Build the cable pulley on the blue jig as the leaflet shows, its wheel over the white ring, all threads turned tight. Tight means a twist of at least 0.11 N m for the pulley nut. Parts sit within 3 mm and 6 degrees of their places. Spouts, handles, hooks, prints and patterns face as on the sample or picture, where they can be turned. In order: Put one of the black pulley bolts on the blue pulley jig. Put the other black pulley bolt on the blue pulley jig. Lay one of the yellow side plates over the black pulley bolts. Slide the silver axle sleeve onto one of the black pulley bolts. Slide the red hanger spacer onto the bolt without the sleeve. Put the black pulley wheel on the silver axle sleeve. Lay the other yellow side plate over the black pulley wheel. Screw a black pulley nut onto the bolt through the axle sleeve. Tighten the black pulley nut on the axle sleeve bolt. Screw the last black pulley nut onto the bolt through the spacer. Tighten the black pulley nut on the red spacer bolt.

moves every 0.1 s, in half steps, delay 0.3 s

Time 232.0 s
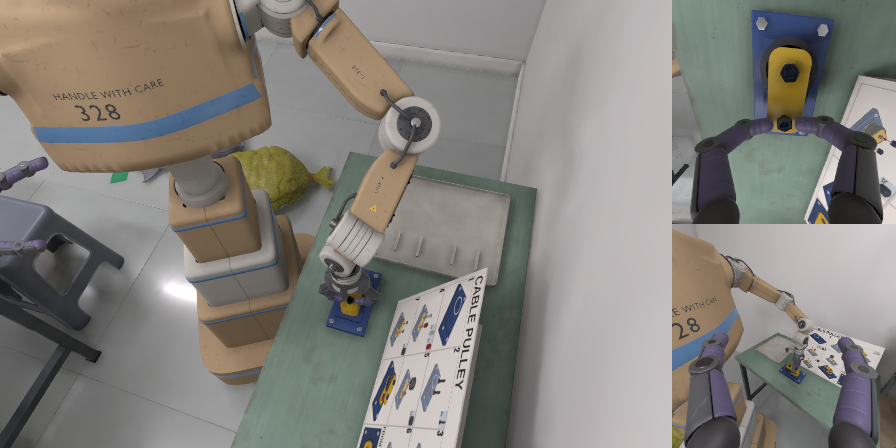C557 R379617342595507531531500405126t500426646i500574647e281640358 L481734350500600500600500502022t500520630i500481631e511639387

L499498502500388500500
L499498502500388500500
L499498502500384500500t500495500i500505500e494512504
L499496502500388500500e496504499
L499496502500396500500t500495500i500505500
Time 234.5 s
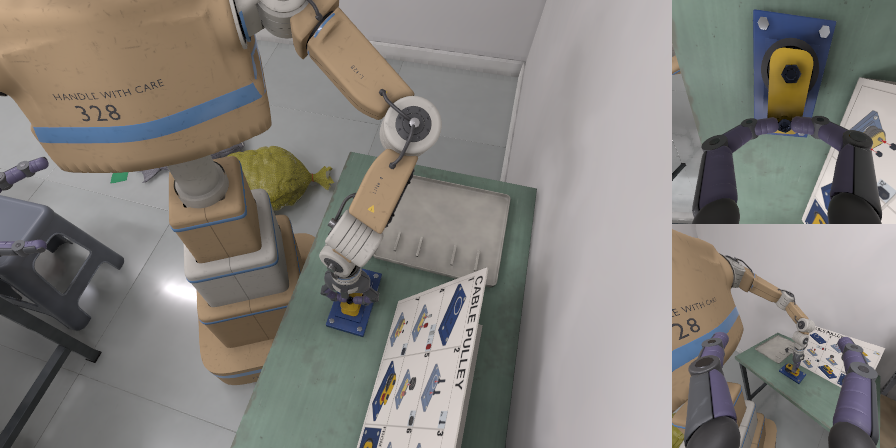C557 R379617342595507531531500405126t500426646i500574647e281640358 L481734350499600500593501463011t500515629i500487630e511635384

L499498502500612500500
L499496502500612500500
L499496502500612500500
L499496502500612500500
L499498502500614500500
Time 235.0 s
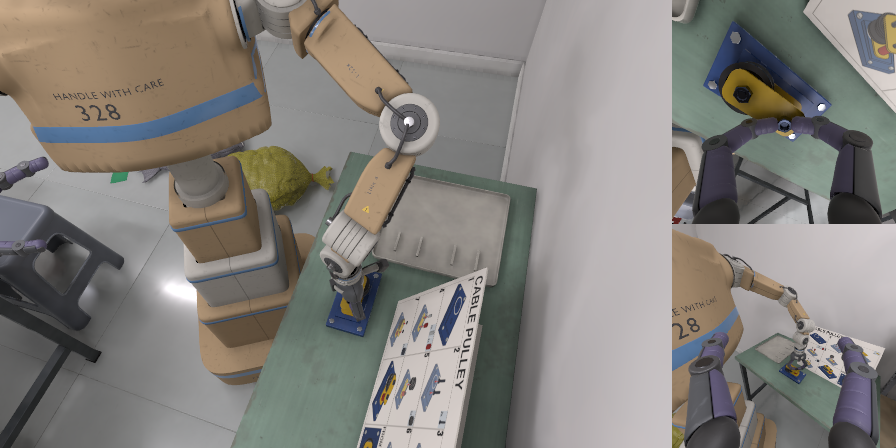C557 R379617342595507531531500405126t500426646i500574647e281640358 L481734350500600501517501401011t500515629i500487630e510629380

L499498502499610502500
L499496502499614502500
L499498502500614500500
L499498502500612500500e491492490
L499496502500614500500e495498496
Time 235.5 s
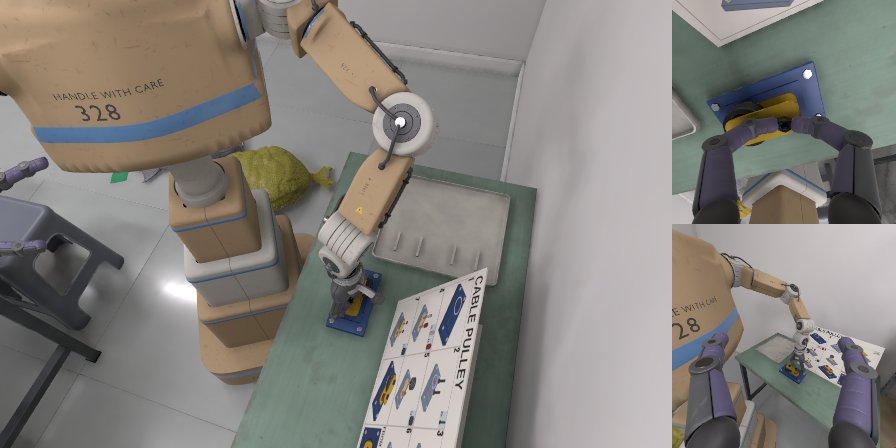C557 R379617342595507531531500405126t500426646i500574647e281640358 L481734350500600500425500433011t500515629i500487630e508625376

L500498504500606500500t500497499i500506497
L500498504500574500500t500499500i500502499
L499496502500530500500t500501500i500499500
L499498502500468500500t500503500i500497500
L499498502500416500500t500504500i500496500
